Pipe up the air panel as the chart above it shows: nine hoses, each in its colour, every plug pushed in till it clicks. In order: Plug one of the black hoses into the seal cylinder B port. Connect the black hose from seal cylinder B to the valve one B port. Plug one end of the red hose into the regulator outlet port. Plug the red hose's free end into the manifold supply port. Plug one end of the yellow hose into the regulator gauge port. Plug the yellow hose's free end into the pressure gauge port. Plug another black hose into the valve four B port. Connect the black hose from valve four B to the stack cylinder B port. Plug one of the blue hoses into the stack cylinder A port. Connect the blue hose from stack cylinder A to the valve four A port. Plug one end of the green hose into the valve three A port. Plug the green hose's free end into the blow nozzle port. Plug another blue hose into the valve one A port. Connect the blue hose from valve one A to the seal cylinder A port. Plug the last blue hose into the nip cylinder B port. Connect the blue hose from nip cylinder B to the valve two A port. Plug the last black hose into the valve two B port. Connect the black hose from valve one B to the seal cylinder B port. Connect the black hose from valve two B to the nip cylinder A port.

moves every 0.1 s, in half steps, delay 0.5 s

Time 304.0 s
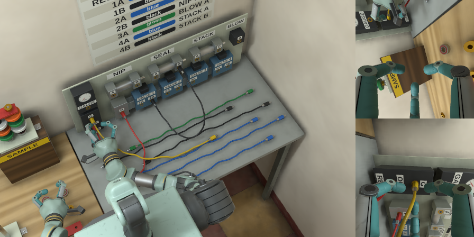C560 R419909484455503589541412523042t500471633i525515632m475514632e509887409 L389905418480542588542585469042t500528632i526485633m475486633e420896300

R564466425482474486500e615482513
R564466425481472485500e613472521
R562468429482472486500e604464525
R557470435482474486500e593460526
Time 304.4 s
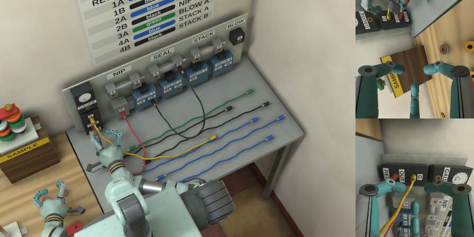C560 R425906473453506588539412526042t500471633i525515632m475514632e520890404 L389905418480542588542585469042t500528632i526485633m475486633e420896300

R547476445486478488500e572464522
R533480459490484493500e552472518
R519488476
R508494489496496498500
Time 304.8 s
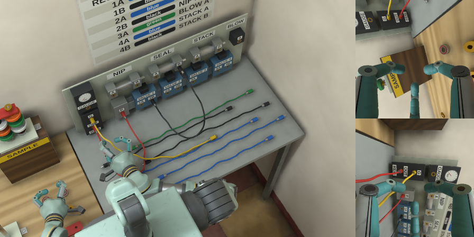C560 R435902461442517580528412539042t500471633i525515632m475514632e539888405 L389905418480542588542585469042t500528632i526485633m475486633e420896300

hold
R501496498
hold
L501496498
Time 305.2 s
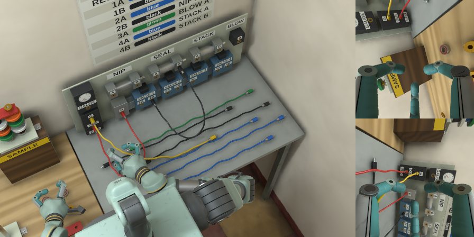C560 R443898451434528570516415550042t500471633i525515632m475514632e552882409 L389905418480542588542585469042t500528632i526485633m475486633e420896300

B499497500
B498488500
B496475501
B494461501
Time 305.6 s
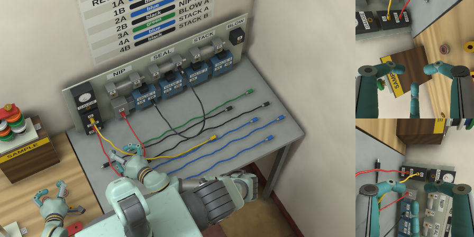C560 R444898450433530568514415551042t500471633i525515632m475514632e553881409 L389905418480542588542585469042t500528632i526485633m475486633e420896300

B491450501
B490442501
B489438501
B489436501
